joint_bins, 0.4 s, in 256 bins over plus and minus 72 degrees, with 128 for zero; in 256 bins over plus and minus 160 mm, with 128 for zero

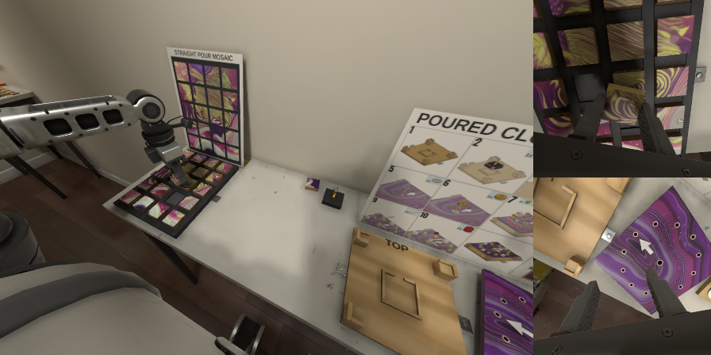R joints 75 87 -68 133 -85 96 3, 296 -324 131, 0 0 -100, 69 -72 0, 58. L joints 68 88 -74 107 88 -84 -1, 358 443 64, 0 -1 -100, -34 -94 1, 41. Torso joints 376. Base. Head 25 44. Camera 114 35 433, 65 30 -69, 42 -91 0

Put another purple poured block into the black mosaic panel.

128 128 128 128 128 128 128 134 124 126 127 112 128 133 143 72 128 128 128 128 128 128
